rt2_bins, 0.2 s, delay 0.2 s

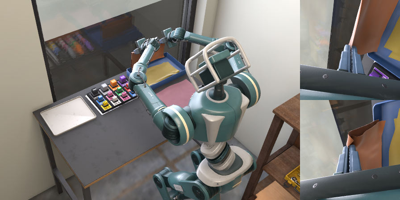R 713 -203 168, 74 3 -67, -67 -1 -74, 2. L 706 -12 171, 74 3 -67, -67 -2 -74, 2. Base. Camera -753 961 1493, 57 -43 -70, -57 -82 3

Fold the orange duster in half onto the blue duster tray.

0 129 128 121 128 128 128 255 129 128 121 128 128 130 255 128 128 128
